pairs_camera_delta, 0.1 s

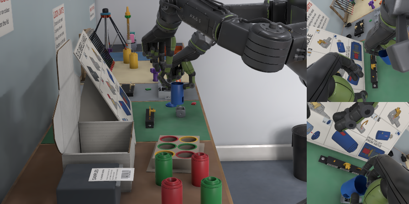R 72 -37 1546, 1 96 27, -96 -7 27, 21, tips 17 22 107, 17 71 107, 6 45 63, -10 42 56, -22 42 51. L 28 -94 1416, 2 96 28, 42 25 -87, 27, tips 15 -26 124, 23 -68 125, 7 -68 125, -10 -40 66, -22 -39 60. Base. Camera 486, -2 -96 -28

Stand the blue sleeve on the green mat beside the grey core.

R: position x=+15 y=+9 z=-30 rotation rx=-0.2 ry=+9.0 rz=+2.3 grip=-15 thumb thumb_x=+0 thumb_y=+7 thumb_z=-2 index index_x=+1 index_y=-7 index_z=-3 middle middle_x=+0 middle_y=+0 middle_z=+0 ring ring_x=+0 ring_y=+0 ring_z=+0 little little_x=+1 little_y=+0 little_z=+0 | L: position x=+0 y=+1 z=+0 grip=+1 thumb thumb_x=+0 thumb_y=+0 thumb_z=+0 index index_x=+0 index_y=+0 index_z=+0 middle middle_x=+0 middle_y=+0 middle_z=+0 ring ring_x=+0 ring_y=+0 ring_z=+1 little little_x=+0 little_y=+0 little_z=+0 | base forward=+0 left=+0 turn_left=+0.0
